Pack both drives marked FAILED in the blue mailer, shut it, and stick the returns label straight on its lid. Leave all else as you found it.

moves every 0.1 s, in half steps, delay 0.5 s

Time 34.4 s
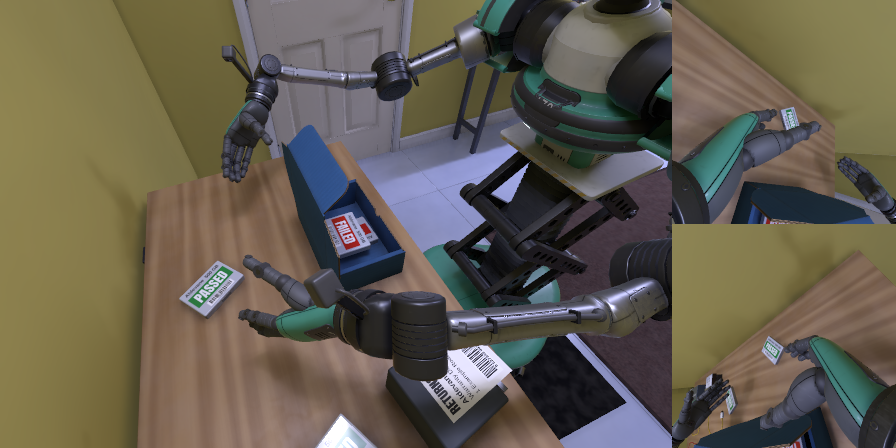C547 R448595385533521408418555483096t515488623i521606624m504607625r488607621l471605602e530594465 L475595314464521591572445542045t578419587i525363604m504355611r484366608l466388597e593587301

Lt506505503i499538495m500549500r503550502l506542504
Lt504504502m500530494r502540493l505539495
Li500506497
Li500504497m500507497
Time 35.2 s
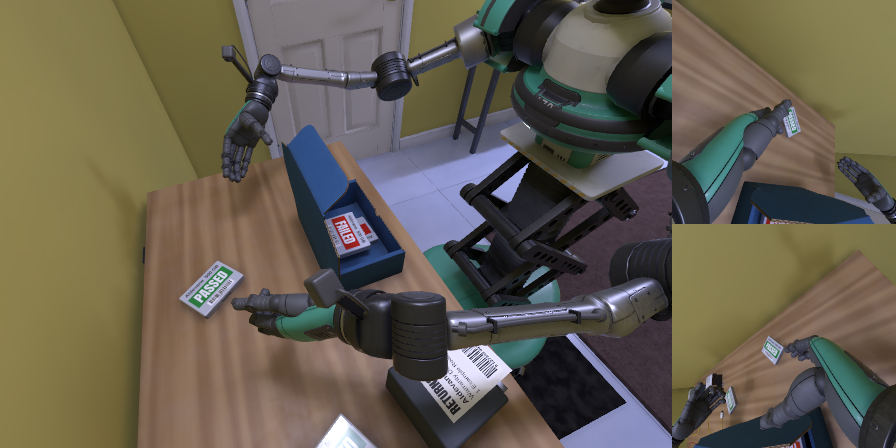C547 R448595385533521408418555483096t515488623i521606624m504607625r488607621l471605602e530594465 L475595314464521591572445542000t564403579i523416608m505409614r486414609l467423597e593587301

Rt553579470i505528481m500535486r496527486l494509493
Rt517589454i504523480m500532484r496528484l491515487
Rt485568460m500520487r497524482l491514486
Ri501507492m500512489r498513488
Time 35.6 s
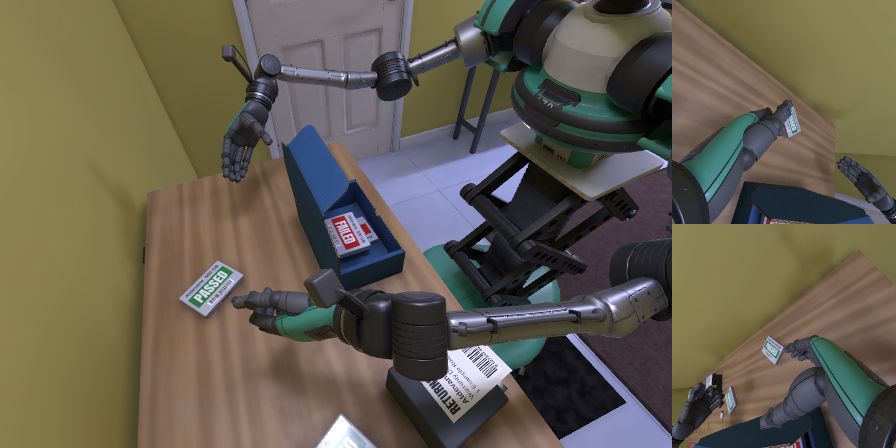C547 R448595385533521408418555483096t519489623i521607623m504607625r488607621l471605602e530594465 L475595314464521591572445542000t565405580i523420605m505416611r487421606l469431591e593587301

Rt489511493i500501499m501506494
Rt496502500i499484511m501494504r500498501l499500500
Rt502497503i497459515m501467516r502479513l501491507
Rt503496504i497450508m500444512r503457514l505471513
